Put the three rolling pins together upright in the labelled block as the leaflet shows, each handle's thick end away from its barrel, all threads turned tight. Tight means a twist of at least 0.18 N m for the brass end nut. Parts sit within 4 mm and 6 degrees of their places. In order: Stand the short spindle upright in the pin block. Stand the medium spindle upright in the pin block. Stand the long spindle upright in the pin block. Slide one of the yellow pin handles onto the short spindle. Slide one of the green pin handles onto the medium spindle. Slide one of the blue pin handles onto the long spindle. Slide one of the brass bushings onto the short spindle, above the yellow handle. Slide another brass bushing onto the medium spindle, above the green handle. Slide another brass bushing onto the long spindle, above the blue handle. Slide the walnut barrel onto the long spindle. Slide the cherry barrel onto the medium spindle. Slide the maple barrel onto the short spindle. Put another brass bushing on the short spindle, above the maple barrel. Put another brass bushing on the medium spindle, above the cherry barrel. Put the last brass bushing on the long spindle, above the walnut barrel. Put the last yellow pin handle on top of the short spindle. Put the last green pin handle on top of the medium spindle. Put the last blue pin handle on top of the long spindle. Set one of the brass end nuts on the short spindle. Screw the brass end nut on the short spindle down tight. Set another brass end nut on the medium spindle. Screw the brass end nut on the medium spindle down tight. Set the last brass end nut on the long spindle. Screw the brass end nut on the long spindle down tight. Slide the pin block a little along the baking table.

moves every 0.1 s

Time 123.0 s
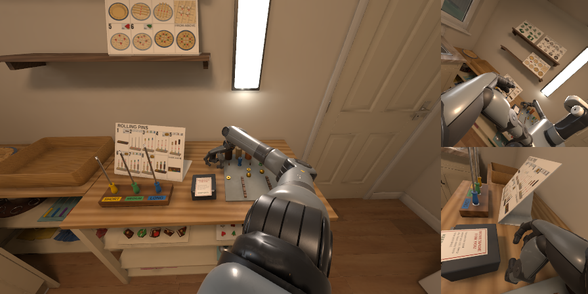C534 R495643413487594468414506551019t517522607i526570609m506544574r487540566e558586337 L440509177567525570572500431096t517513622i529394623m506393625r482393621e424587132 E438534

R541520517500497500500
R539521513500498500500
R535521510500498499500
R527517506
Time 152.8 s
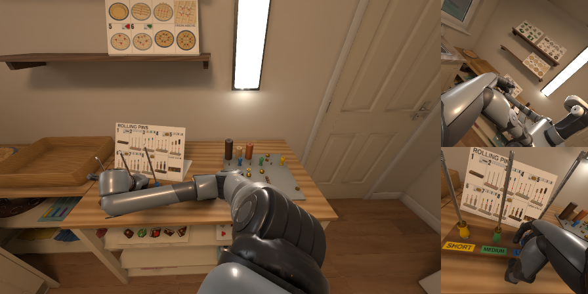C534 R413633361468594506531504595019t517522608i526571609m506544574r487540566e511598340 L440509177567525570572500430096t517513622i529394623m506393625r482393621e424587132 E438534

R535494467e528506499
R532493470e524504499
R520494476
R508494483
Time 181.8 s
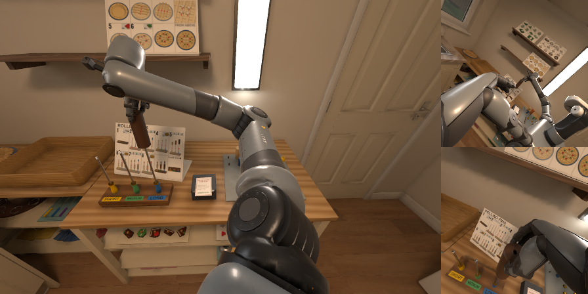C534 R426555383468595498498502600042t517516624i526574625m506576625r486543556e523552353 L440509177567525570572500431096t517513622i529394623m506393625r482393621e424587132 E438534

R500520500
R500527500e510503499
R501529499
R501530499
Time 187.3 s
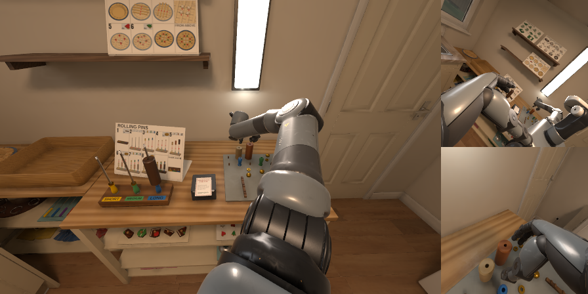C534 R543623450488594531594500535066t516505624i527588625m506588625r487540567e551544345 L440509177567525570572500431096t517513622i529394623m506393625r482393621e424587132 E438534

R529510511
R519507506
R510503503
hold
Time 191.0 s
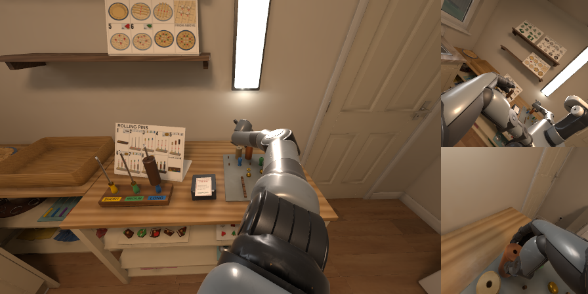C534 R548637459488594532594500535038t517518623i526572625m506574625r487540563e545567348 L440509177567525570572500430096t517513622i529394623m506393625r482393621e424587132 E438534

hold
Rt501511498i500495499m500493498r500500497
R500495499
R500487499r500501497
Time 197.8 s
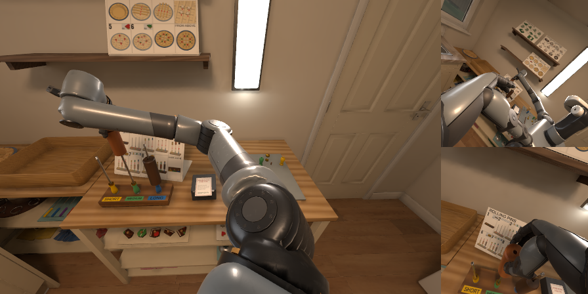C534 R399572383467594505516500599038t517518624i526571625m506573625r486543557e496560350 L440509177567525570572500431096t517513622i529394623m506393625r482393621e424587132 E438534

R500527500
R500530500e507511501
R500531499e507509501
R501530499
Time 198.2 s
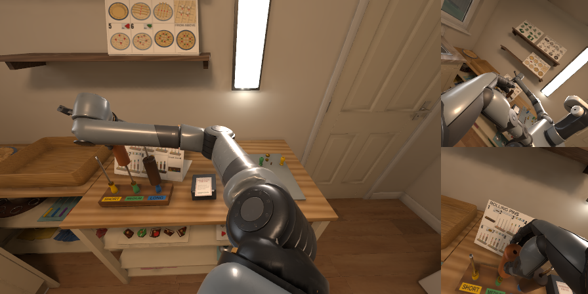C534 R399585382467594505515500599038t517518624i526571625m506573625r486543557e499565350 L440509177567525570572500430096t517513622i529394623m506393625r482393621e424587132 E438534

R501530500
R500531500
R500531500
R500531500
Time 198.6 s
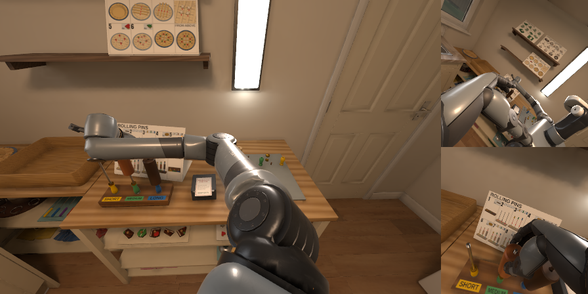C534 R399599382467594505515500599038t517518624i526571625m506573625r486543557e501571350 L440509177567525570572500431096t517513622i529394623m506393625r482393621e424587132 E438534

R500530499
R500528500
R500522500e502506499
R500515499e501502500
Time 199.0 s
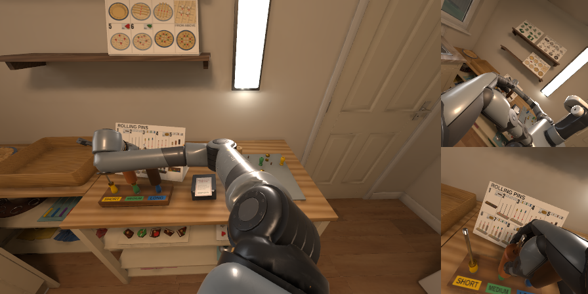C534 R399610382467594506515500599038t517518624i526571625m506573625r486543557e502575349 L440509177567525570572500431096t517513622i529394623m506393625r482393621e424587132 E438534

R501511499
R501509500
hold
hold
Rt501512498i500494499m500493498
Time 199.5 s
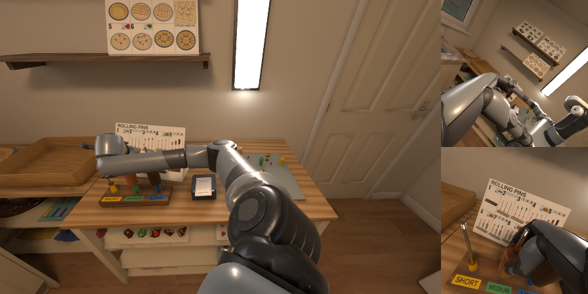C534 R399613382467594506515500599038t517518624i526571625m506573625r486543557e502576349 L440509177567525570572500431096t517513622i529394623m506393625r482393621e424587132 E438534

R500500500t500504500i500498500m500498500
R500499500t500499500i500501500m500501500
R500497500t500499500i500501500m500501500
R500490500t500499500i500502500m500502500
R500482500t500498500i500503500m500502500
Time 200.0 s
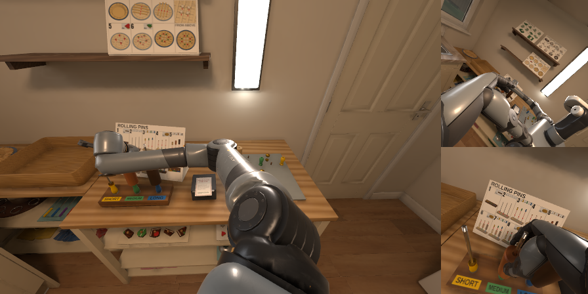C534 R399610382467594506515500599042t517516624i526573625m506575625r486543557e502576349 L440509177567525570572500430096t517513622i529394623m506393625r482393621e424587132 E438534

R500475500t500495500i501507500m500506500r500499502
R501469500500501500500t500490500i501512500m500510500r500499505
R503460502500503499500t500493500r500499505
R506453504500505499500r500499506e494481502
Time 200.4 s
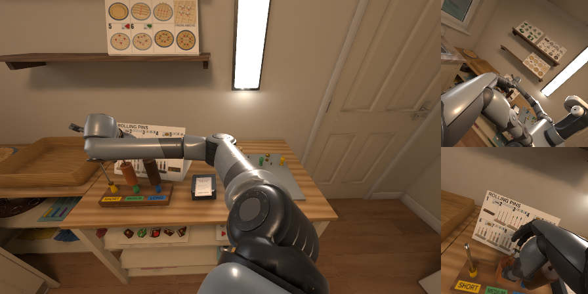C534 R400595383467594506518500598061t517507624i527585625m506585625r487541561e501571350 L440509177567525570572500430096t517513622i529394623m506393625r482393621e424587132 E438534

R511452507500507500500r500499505e497479503
R518454510500509500500r500499504e501481503
R528465516500511500500e508486504
R535475522500513500500t500501500r500500501e516487505
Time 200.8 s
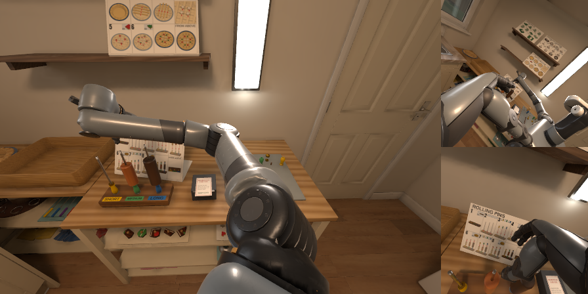C534 R410578389468594511533500594062t516507624i527585625m506585625r487540566e502563351 L440509177567524570572500430096t517513622i529394623m506393625r482393621e424587133 E438534

R540488526500514500500
R542498528500513500500
R542507527499512499500
R542511527500512499500
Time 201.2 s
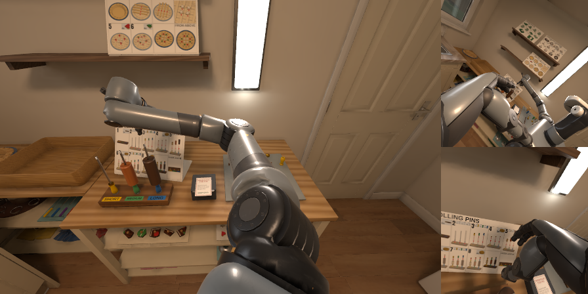C534 R428577401471594517551500586061t517507624i527585625m506585625r487540566e513561353 L440509177567525570572500430096t517513622i529394623m506393625r482393621e424587132 E438534

R540515527500511500500
R540517527500510500500
R540518526500510500500e527496499
R540519526500510500500e526494498
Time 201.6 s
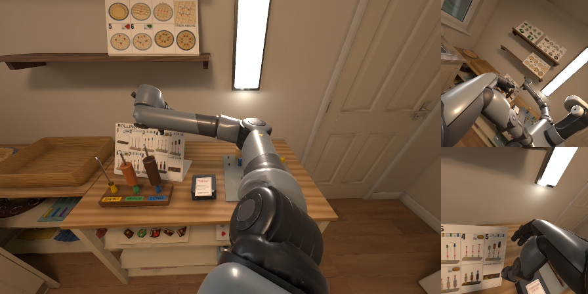C534 R446585413473594521564500577061t517508624i527585625m506585625r487540566e525561353 L440509177567525570572500430096t517513622i529394623m506393625r482393621e424587132 E438534

R539520526500509499500e523495497
R540521526500509499500e522494496
R539520525500509500500
R539521524500509500500
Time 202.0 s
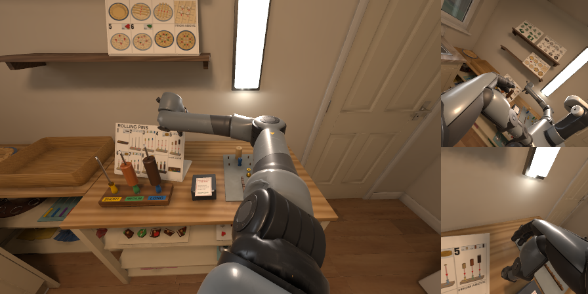C534 R464594424477594525574500568061t517508624i527585625m506585625r487540566e535558352 L440509177567525570572500430096t517513622i529394623m506393625r482393621e424587132 E438534

R539522524501509500500
R539522524501508500500
R539522524500508500500
R539523524500508500500
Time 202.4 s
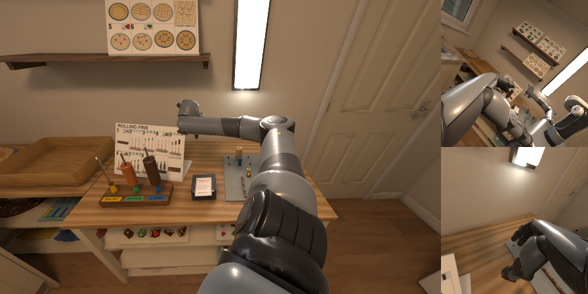C534 R481604435480594528581500558061t517508624i527585625m506585625r487540566e541557350 L440509177567525570572500431096t517513622i529394623m506393625r482393621e424587132 E438534

R540523523500508500500
R541523523500508500500e506500498
R540522522500507500500
R540522521501507499500
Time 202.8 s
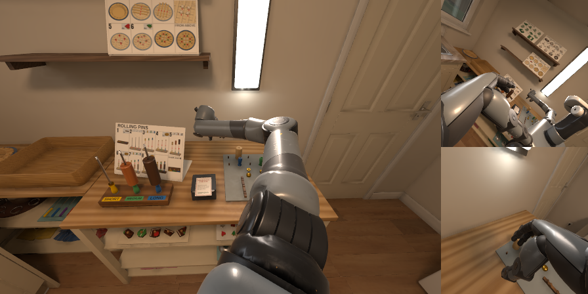C534 R499614445483594529587501548061t517508624i527585625m506585625r487540566e544558349 L440509177567525570572500431096t517513622i529394623m506393625r482393621e424587132 E438534

R541523519501507499500
R541523518500507500500
R543523516500507500500
R543523514500507500500
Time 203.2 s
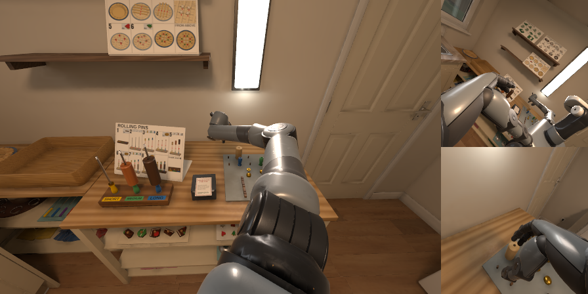C534 R518624452487594531592500539061t517508624i527585625m506585625r487540566e545563349 L440509177567525570572500431096t517513622i529394623m506393625r482393621e424587132 E438534

R542522508501505500500
R539521502
R530514498
R519508495
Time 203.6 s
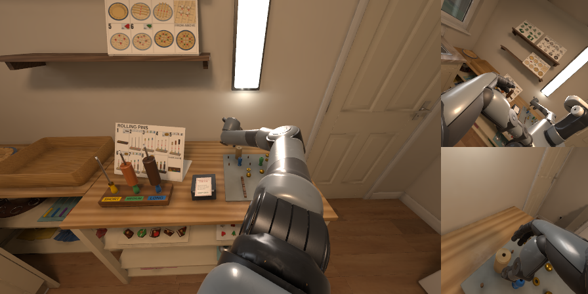C534 R533632453487594532593500536061t517508624i527585625m506585625r487540566e548564347 L440509177567525570572500430096t517513622i529394623m506393625r482393621e424587132 E438534

R509504495
hold
hold
hold
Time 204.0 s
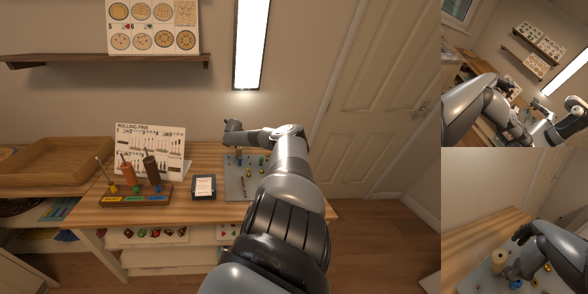C534 R534633452488594532593500536061t517508624i527585625m506585625r487540566e550563347 L440509177567525570572500430096t517513622i529394623m506393625r482393621e424587132 E438534

R498509506t500502500i500499500m500499500
R495517511t500504500m500498500
R493520512t500501500m500499500
R494517510t500504500i500498500m500497499
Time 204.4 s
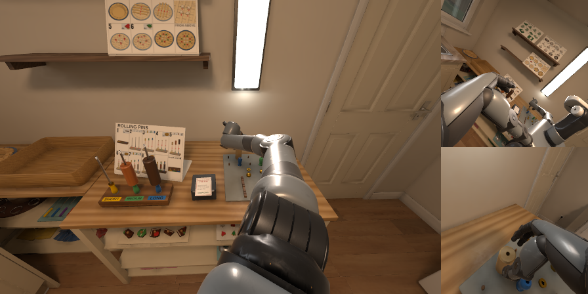C534 R532640456488594532593500536058t517510624i527585625m506584625r487540566e544571348 L440509177567525570572500431096t517513622i529394623m506393625r482393621e424587132 E438534

R495515508t500499500i500499500m500500499
R497512507t500499500
R499506504
R499502501
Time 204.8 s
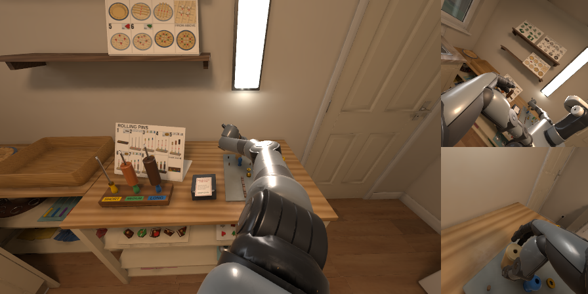C534 R531644459488594532593500536058t517510624i527584625m506584624r487540566e537577349 L440509177567525570572500431096t517513622i529394623m506393625r482393621e424587132 E438534

hold
hold
Rt500502500i500498500m500498501
Rt500508500i499492500m500492501
Rt500512500i499489500m500488500
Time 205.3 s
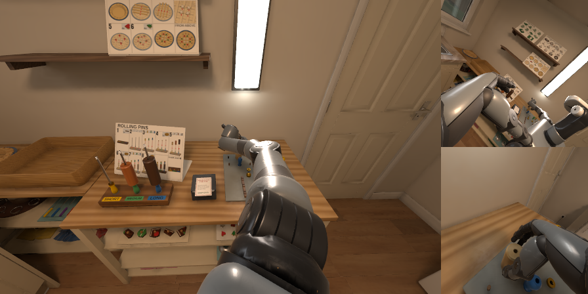C534 R531644459488594532593500536053t517512624i527581625m506581625r487540566e537577349 L440509177567525570572500431096t517513622i529394623m506393625r482393621e424587132 E438534

Rt500511500i499488500m500488500
Rt500509500i499494500m500494500
Rt500499500i500499500m500499500
R500500500t501505499i500498499m500497498r500500499
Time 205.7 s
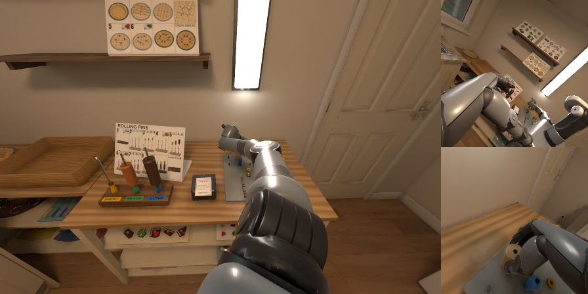C534 R531644459488594532593500536036t517520624i526572625m506573625r487540566e537577349 L440509177567525570572500430096t517513622i529394623m506393625r482393621e424587132 E438534

Rt501511497i500494498m500494497r500500497
Rt501515496i499493498m500492497
Rt501514497m500493498r500500497
Rt501515497i499492499m500491498r500500497
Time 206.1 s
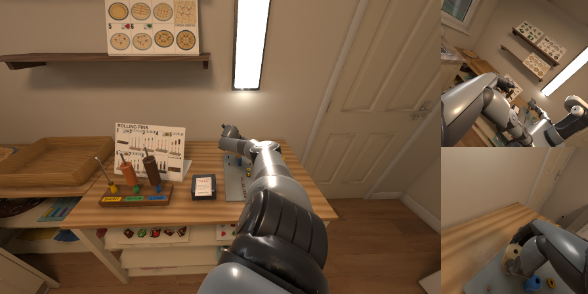C534 R531644459488594532593500536034t517521623i526570624m506573624r487540563e537577348 L440509177567525570572500430096t517513622i529394623m506393625r482393621e424587132 E438534

Rt501510499i500495500m500493499
Rr500500497
R500498500i500495499
R500491500r500501497
